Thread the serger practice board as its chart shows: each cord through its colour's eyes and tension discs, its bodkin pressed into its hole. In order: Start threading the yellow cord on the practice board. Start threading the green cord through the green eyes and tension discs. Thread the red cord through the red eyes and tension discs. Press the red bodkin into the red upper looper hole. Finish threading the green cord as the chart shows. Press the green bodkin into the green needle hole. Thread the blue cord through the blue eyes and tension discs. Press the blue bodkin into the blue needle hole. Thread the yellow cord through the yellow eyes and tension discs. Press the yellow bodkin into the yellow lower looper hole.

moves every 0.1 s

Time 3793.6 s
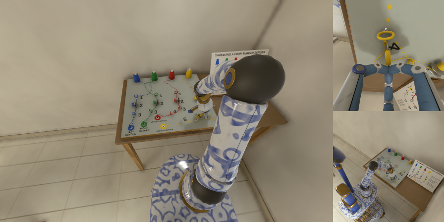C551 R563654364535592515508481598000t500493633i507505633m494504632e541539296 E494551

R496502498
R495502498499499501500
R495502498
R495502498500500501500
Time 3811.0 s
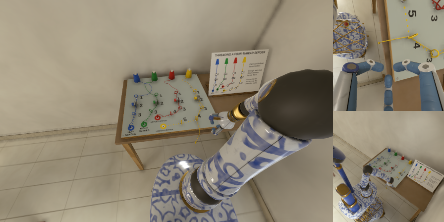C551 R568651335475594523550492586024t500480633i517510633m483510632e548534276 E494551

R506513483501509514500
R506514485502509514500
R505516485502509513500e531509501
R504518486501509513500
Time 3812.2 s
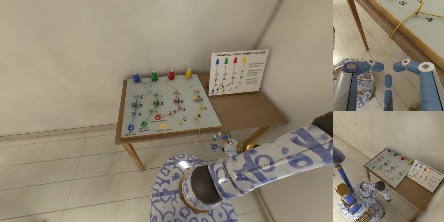C551 R568676322440563549576527559024t500480633i517510633m483510632e592558276 E494551

R490533501501508511500
R488532504501508511500
R487529507501508510500
R488526508501507508500
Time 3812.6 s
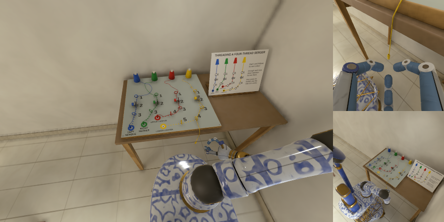C551 R563690324436551557576540551024t500480633i517510633m483510632e607578275 E494551

R490522508501505506500
R491517507501503504500
R494512506500502503500
R496506503
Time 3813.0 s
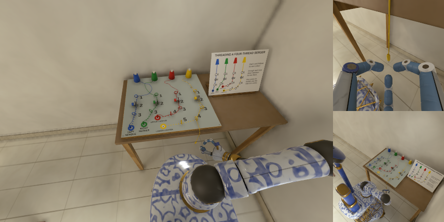C551 R559697327435545561576545548024t500480633i517510633m483510632e613590275 E494551

hold
R500500500
hold
hold
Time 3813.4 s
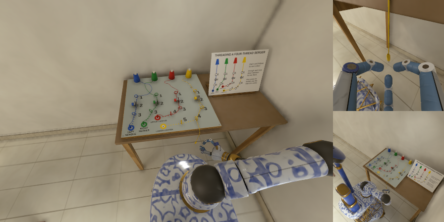C551 R559698327435545561576545547024t500480633i517510633m483510632e613591275 E494551

R500504501504500503500t500503500i498499500m502499500
R499508501507500506500t500502499i498499499m501499499
R498510501509500507500t500503498i497498498m503498498
R498510501509500508500t500499500i499500500m500500501
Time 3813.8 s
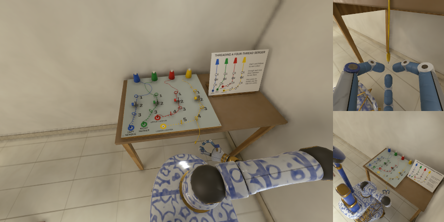C551 R558701328432535565572546551020t500482632i516509632m485509632e616600273 E494551

R498510502509499508500t500501499i498499499m502499499
R498510502509499508500t500501500
R498510502509500508500t500501501i499499501m501500501
R497510502509500508500t500500501i499500500m501500500
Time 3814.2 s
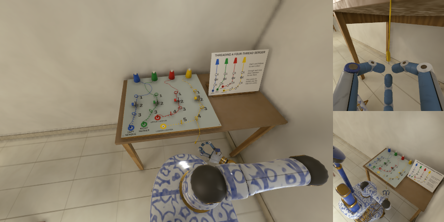C551 R557704329428517567566547559017t500483632i514508631m486508631e617615272 E494551

R497510503509500508500t500501499i498499499m502499499
R497510504509500508500t500501500i499500500m501500500
R495510504509500507500t500502499i498499499m502499499
R494509505508501507500
